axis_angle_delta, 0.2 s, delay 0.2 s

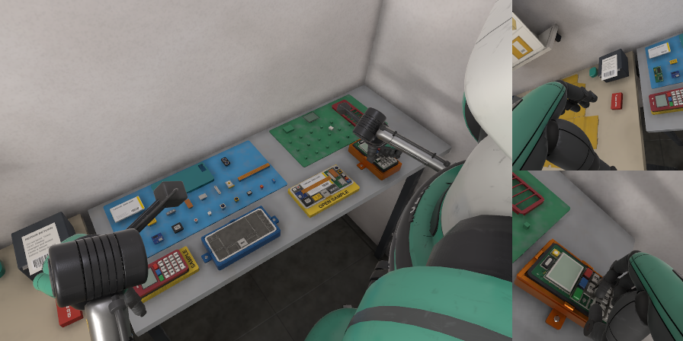R 245 -441 37, 0 0 -100, -37 -93 0, 3, tips 18 33 107, 18 58 108, 7 45 62, -10 43 56, -22 42 51. L 415 274 340, 0 0 -100, -100 0 0, 96, tips 15 12 123, 21 -106 124, 4 -106 125, -12 -107 122, -28 -104 102. Base. Camera 116 328 812, 39 -53 -75, -83 -56 -3

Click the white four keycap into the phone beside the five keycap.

right position: 0.0 -0.1 -0.6; rotation: 0.23 -0.06 -0.97 2.1; gripper: 0.0; thumb: 0.0 0.5 -0.3; index: 0.1 -0.6 -0.3; middle: 0.0 0.0 0.0; ring: 0.0 0.0 0.0; little: 0.0 0.0 0.0
base: 0.0 0.0 0.0
